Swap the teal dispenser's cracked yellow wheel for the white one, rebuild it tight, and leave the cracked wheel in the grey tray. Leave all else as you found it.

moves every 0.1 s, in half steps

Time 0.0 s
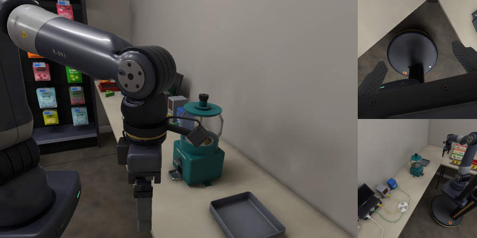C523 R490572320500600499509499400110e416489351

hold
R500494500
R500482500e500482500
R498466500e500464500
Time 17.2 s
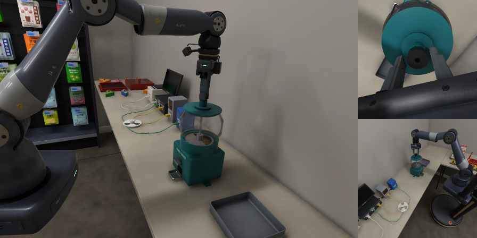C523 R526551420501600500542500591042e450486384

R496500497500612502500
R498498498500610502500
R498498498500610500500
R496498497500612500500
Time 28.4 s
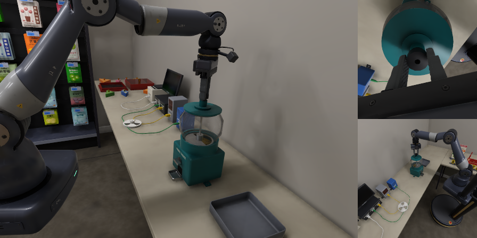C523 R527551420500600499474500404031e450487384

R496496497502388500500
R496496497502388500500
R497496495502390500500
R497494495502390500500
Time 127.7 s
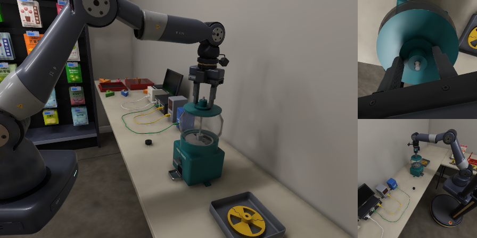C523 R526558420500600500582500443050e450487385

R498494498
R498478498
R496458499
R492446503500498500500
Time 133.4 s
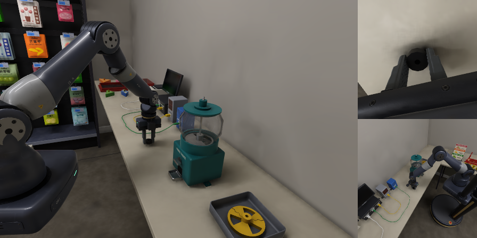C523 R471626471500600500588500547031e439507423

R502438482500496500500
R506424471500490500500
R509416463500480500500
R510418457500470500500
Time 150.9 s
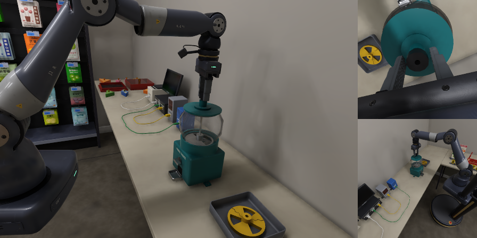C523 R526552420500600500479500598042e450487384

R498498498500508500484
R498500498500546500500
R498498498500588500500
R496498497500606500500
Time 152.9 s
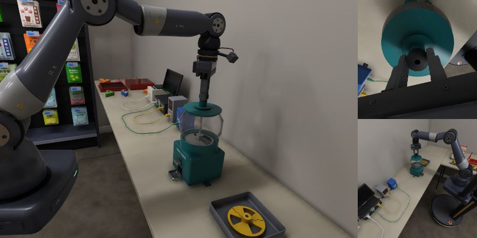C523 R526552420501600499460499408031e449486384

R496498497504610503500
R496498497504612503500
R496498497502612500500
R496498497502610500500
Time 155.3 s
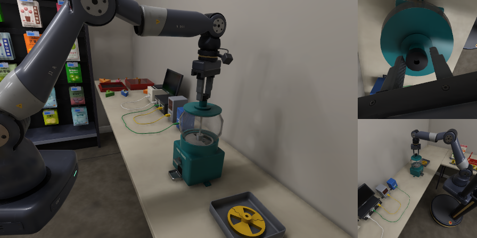C523 R526552420500600500446500416042e450487384

R498498498502390498500
R498498498502390500500
R498498498500390500500
R498498498500390498500
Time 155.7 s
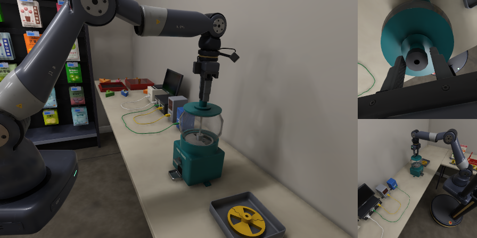C523 R526552420500600500525500403042e450487384

R496498497500388498500
R496498497500388500500
R498498498500390500500
R498498498500390498500
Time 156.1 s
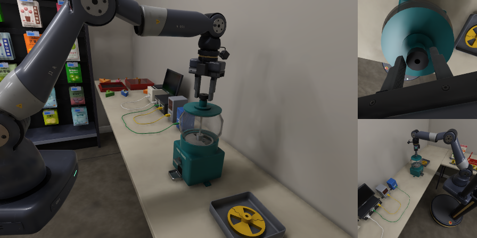C523 R526552420500600500589500454042e450487384

R498498498500390498500
R498498498500390500500
R498498498500392500500
R498498498502390500500
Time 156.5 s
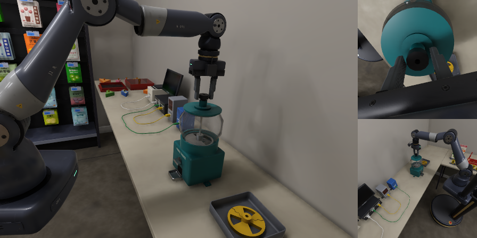C523 R526552420500600500594500534042e450487384

R496498497502390500500
R498498498500390498500
R498498498500390498500
R498498498500390498500
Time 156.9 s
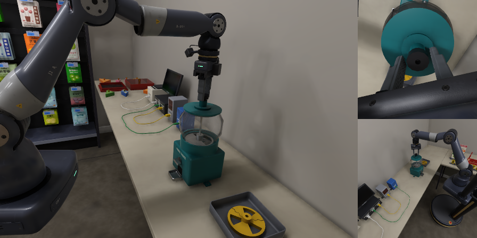C523 R526552420500600500538500593042e450487384

R498498498502388500500
R496498497502396500500
R498500498500436498500
R498498498500478498500
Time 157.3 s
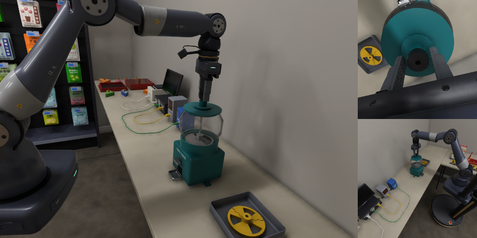C523 R526552420500600500479500598042e450486384

hold
hold
R498498498500548500484
R498498498500594502500
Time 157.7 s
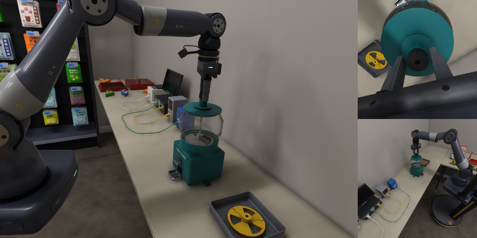C523 R526552420500600500502500600037e450486384

R498498498500608502500
R498500498500610500500
R499500496498610500500
R499500496498612502500
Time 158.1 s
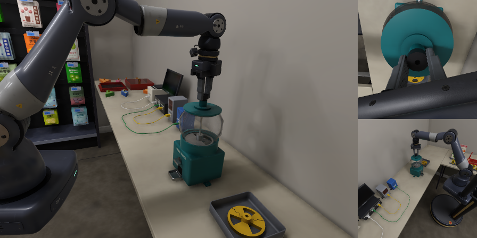C523 R526552420500600501575499566031e450486384

R497500495498612502495
R497500495498612502500
R497500495498610502500
R497500495500610502500
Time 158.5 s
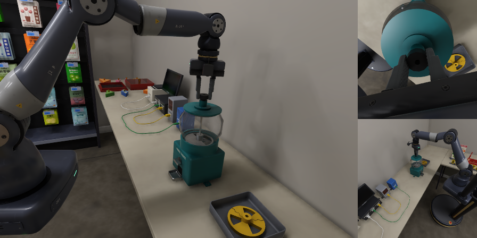C523 R526552420501600501599499489031e449486384

R497500495499610504500
R497500495499612504500
R495500495499612504500
R495500495499610504500
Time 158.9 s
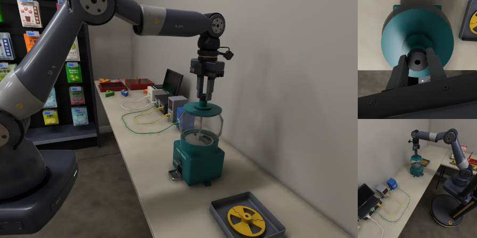C523 R527552420502600500559499419031e449486384

R495500495501612504500
R495500495501612504500
R494500497501612504500
R494500497503610505500
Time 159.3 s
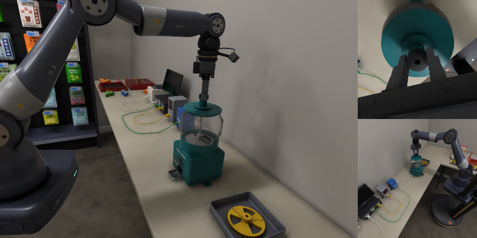C523 R527552420501600499479499402031e449486384

R494500497504610503500
R494500497504610503500
R494500497504612503500
R496500497504610503500
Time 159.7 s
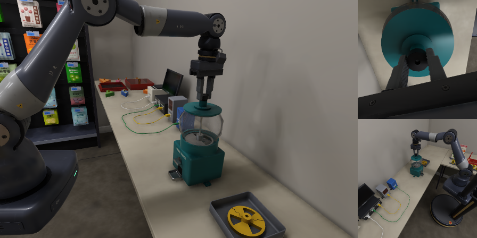C523 R526552420500600499413500450031e450487384

R496500497504608501500
R496500497502610500500
R496500497502612500500
R496500497502610500500
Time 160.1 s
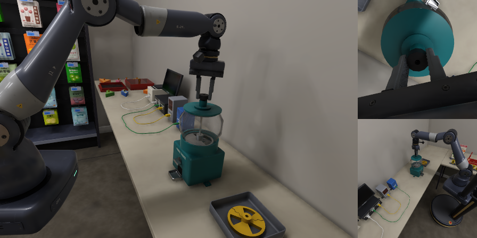C523 R526552420500600499405500530031e450487384

R496500497502612500500
R496500497502604500500
R496500497500566500500
hold
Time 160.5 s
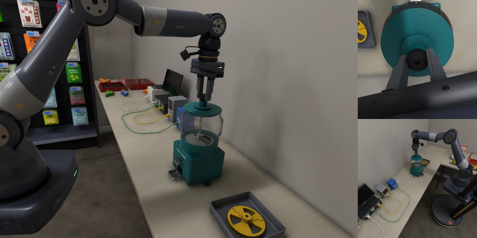C523 R526552420500600500438500578031e450487384

R498498498500504500500
hold
hold
R498498498500452500511
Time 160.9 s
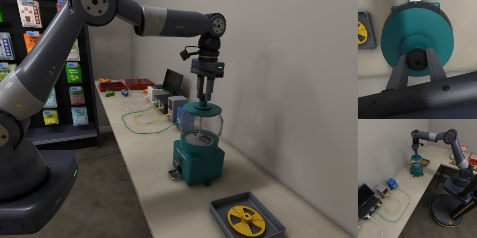C523 R526552420500600500435500576031e450487384

R498498498502406498500
R498500498502390498500
R496498497500390500500
R496498497500388500500
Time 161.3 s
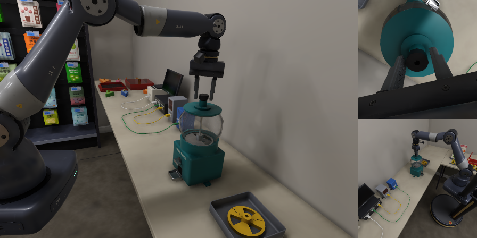C523 R526552420500600500400500505042e450486384

R498498498500388498500
R498498498500390498500
R498498498500390500500
R498498498500392500500
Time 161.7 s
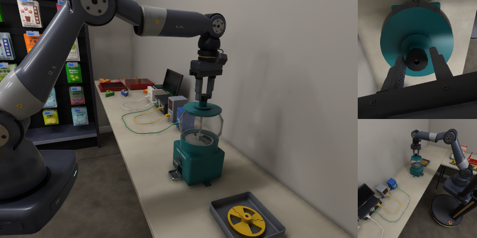C523 R526552420500600500429500430042e450486384

R498498498502390500500
R496498497502388500500
R498498498500388498500
R498498498500390498500
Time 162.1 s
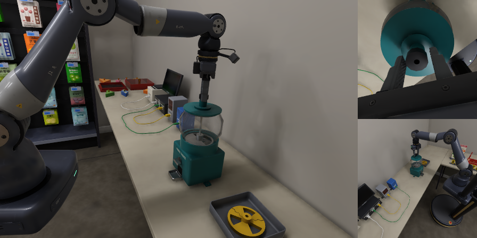C523 R526552420500600500504500400042e450486384

R498498498500392500500
R498498498500390500500
R498498498500388500500
R496498497502388498500
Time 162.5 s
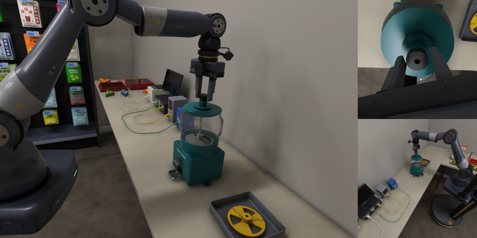C523 R526552420500600500577500436042e450487384

R498498498502388498500
R498498498500392498500
R498500498500392500500
R498498498500390500500
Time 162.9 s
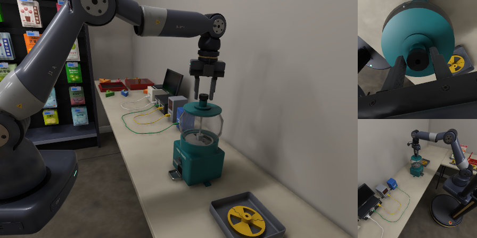C523 R526552420500600500599500513042e450487384

R498498498500398498500
R496498497500434498500
hold
hold
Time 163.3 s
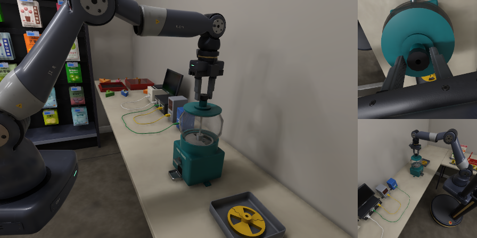C523 R526552420500600500586500550042e449486384

R498498498500500500500
hold
R498498498500508500480
R498498498500542500500
R498498498500578500500
R497498495500596500500
